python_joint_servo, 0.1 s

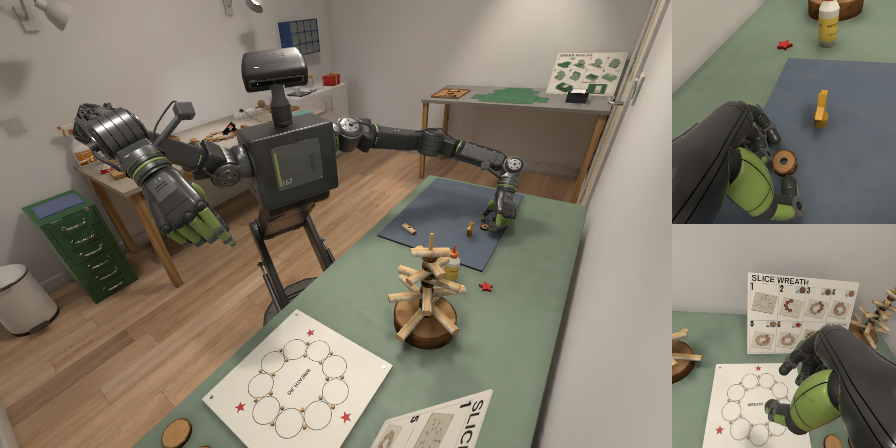R joints -20 130 29 86 139 -52 20, 521 -297 378, 1 43 -90, 100 -1 1, 18, tips 15 23 124, 15 70 125, 6 43 75, -10 40 66, -21 39 60. L joints 53 69 -59 45 129 -81 -57, 434 513 15, -24 -39 -89, -85 52 0, 24, tips 16 -20 106, 17 -74 107, 6 -44 75, -10 -40 66, -21 -39 59. Torso joints 318. Base. Camera 1014 -321 671, -76 36 -55, 48 87 -9
right.servo_j([-0.345, 2.269, 0.506, 1.509, 2.427, -0.911, 0.357])
right.gripper.move(0.018)
right.move_thumb(0.015, 0.023, 0.124)
right.move_index(0.015, 0.070, 0.125)
right.move_middle(0.006, 0.043, 0.075)
right.move_ring(-0.010, 0.040, 0.066)
right.move_little(-0.021, 0.039, 0.060)
left.servo_j([0.922, 1.203, -1.030, 0.790, 2.258, -1.415, -1.002])
left.gripper.move(0.024)
left.move_thumb(0.016, -0.020, 0.106)
left.move_index(0.017, -0.074, 0.107)
left.move_middle(0.006, -0.044, 0.075)
left.move_ring(-0.010, -0.040, 0.066)
left.move_little(-0.021, -0.039, 0.059)
torso.move(0.318)
base.move(0.000, 0.000, 0.000)

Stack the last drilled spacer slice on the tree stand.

right.move_thumb(0.015, 0.024, 0.124)
left.servo_j([0.907, 1.189, -1.028, 0.774, 2.259, -1.406, -1.019])
left.move_index(0.017, -0.073, 0.107)
